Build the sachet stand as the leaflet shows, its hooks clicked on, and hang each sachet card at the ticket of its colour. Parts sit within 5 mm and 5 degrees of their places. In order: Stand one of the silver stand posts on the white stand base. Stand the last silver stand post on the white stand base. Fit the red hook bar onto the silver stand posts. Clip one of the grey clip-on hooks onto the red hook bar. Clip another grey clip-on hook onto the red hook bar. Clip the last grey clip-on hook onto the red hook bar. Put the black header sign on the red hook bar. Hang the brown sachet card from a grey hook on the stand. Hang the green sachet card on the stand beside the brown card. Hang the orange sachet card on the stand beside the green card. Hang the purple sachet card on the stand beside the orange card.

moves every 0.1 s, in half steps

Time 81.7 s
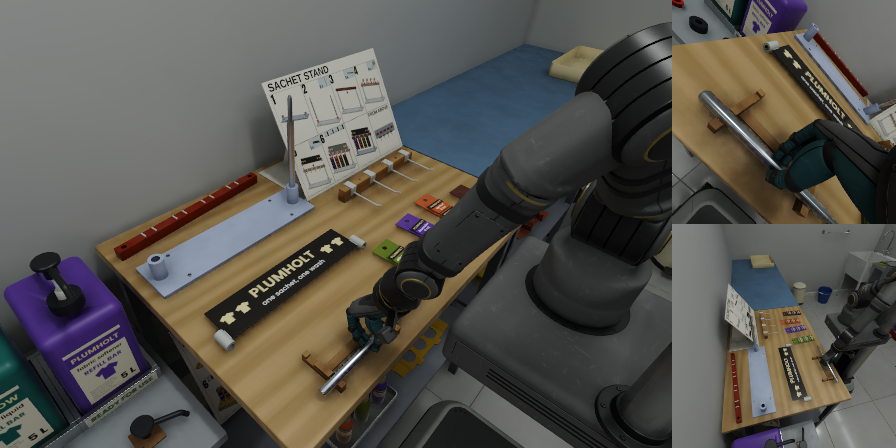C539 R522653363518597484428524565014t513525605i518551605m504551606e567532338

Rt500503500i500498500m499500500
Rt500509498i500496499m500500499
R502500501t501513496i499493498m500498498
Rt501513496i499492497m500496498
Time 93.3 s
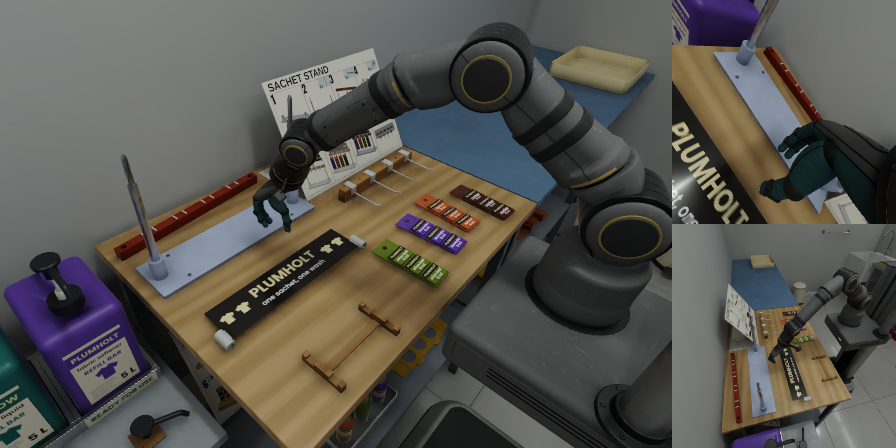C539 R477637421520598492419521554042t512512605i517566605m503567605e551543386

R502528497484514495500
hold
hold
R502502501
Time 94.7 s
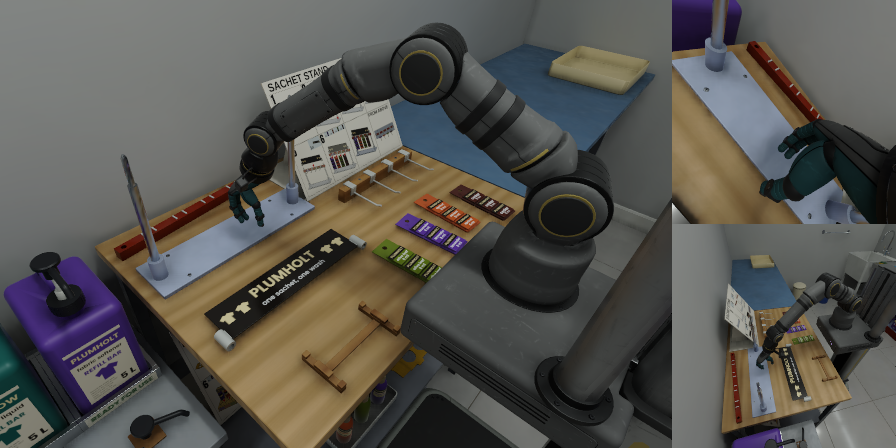C539 R462640429522596484423527557042t512512605i517566605m503567605e534546398

B563510501
B564510501
B562510501
B557509500
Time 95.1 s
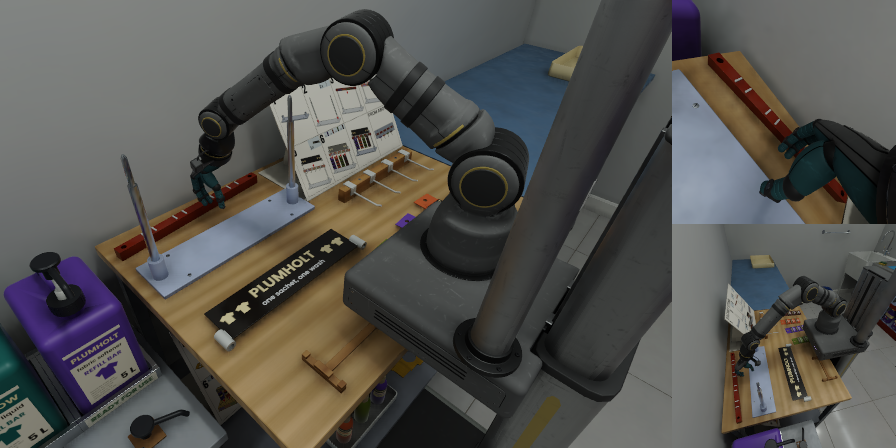C539 R436641445522596484422528557042t512512605i517566605m503567605e512546412

B550508500
B540506501
B528504501
B514502500
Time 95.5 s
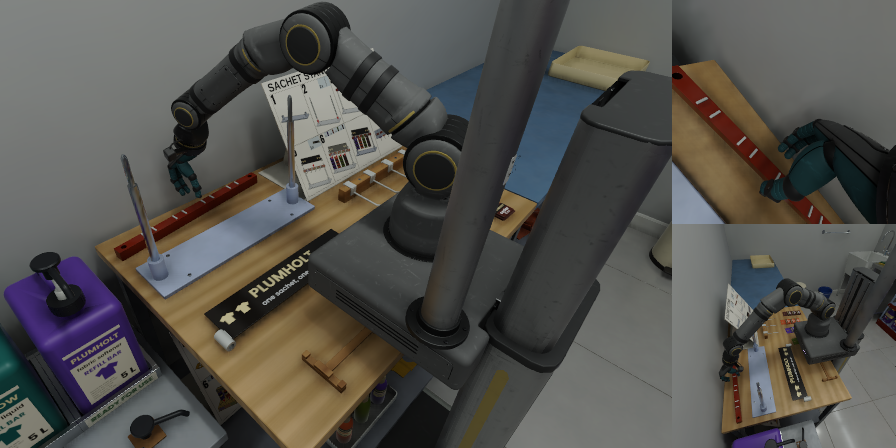C539 R423641454522596484422528557042t512512605i517566605m503567605e497546422

hold
hold
hold
hold
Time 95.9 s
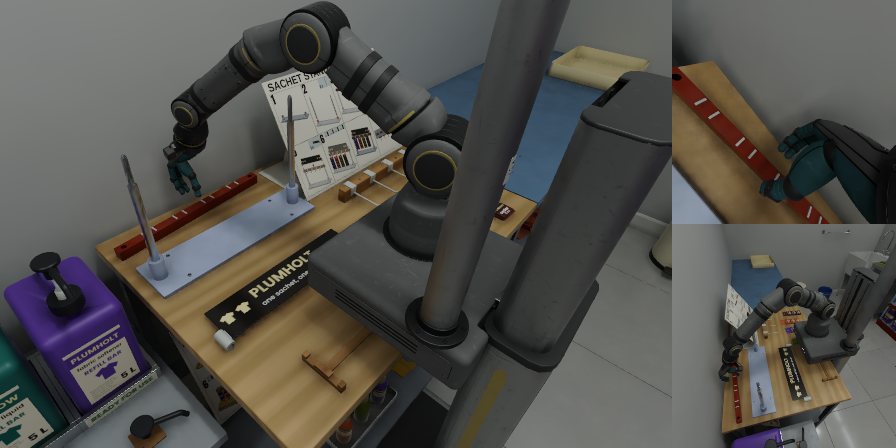C539 R423640454522596484422528557042t512512605i517566605m503567605e496546422

hold
hold
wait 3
R502526501t500507500i500495500m500495500
R503552500500502500500
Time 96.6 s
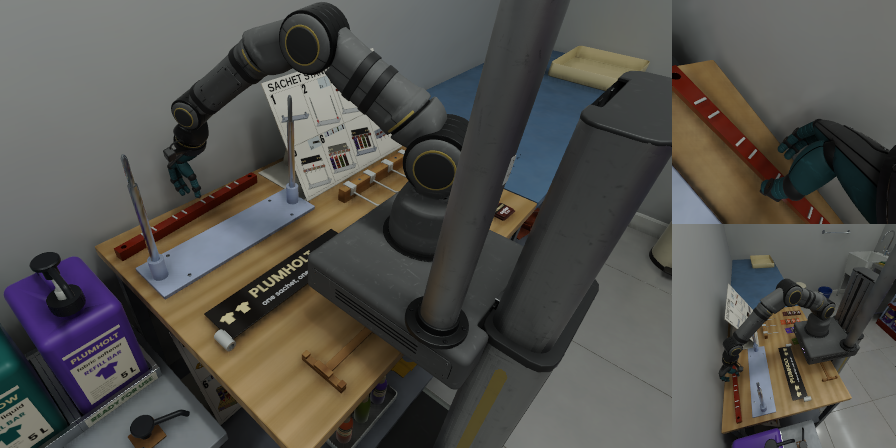C539 R424642454522596484422527557037t512515605i517564605m503564605e496546423

R503572500i500495500m500495500
R503572500t500506500i500495500m500495500
R502552501t500506500i500495500m500495500
R502528501t500506500i500495500m500495500
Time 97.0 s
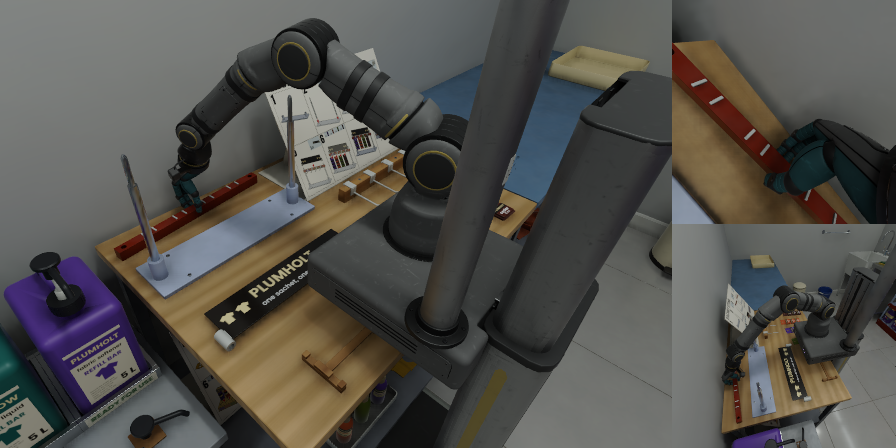C539 R424652454522596483423528557025t512521605i517559605m503559605e493552423

Rt500506499i500495500m500495500
Rt500506499i501500500m500497500
Rt501509498i500495499m500498499
Rt502516495i500490497m500495498
Rt502522492i499485495m501493497
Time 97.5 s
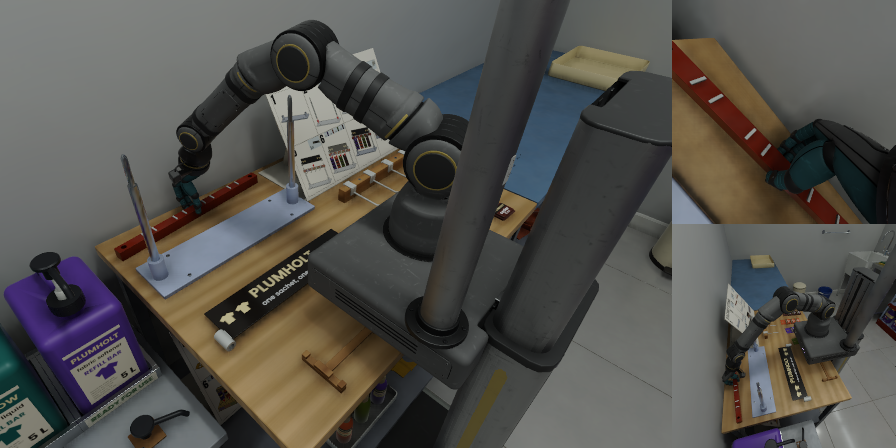C539 R424653454522596484423527557020t513524605i518556605m503557605e492553423

hold
Rt502521492m500492497
Rm500492497
hold
hold
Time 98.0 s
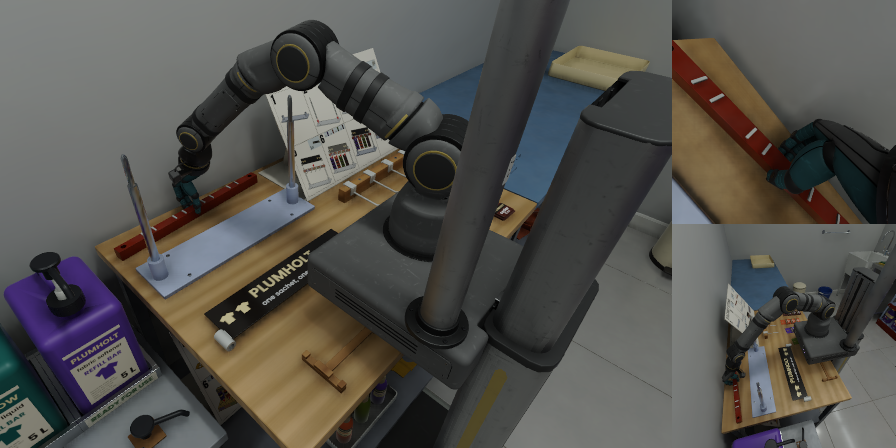C539 R424653454522596484423527557018t512526604i517556605m503556605e492553423

R504474501500498500500
R510446503500494500500
R528412506500486500500
R547388511500476500500
